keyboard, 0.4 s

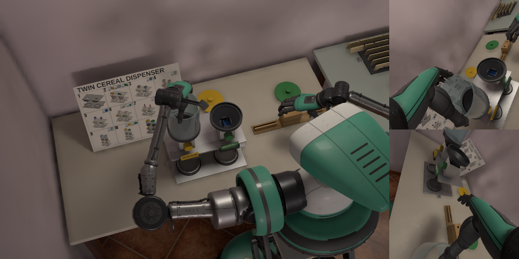R 366 1493 911, 1 100 -2, -95 1 31, 96, tips 15 -30 113, 22 123 113, 4 124 115, -13 124 110, -29 118 91. L -61 1291 849, 0 100 3, -24 3 -97, 96, tips 15 15 121, 21 -107 124, 4 -106 125, -12 -102 122, -28 -99 105. Base. Camera 2464, -2 86 50, 100 2 0

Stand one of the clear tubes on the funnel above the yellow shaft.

L> a1 f8 w4 k1 l1 x4
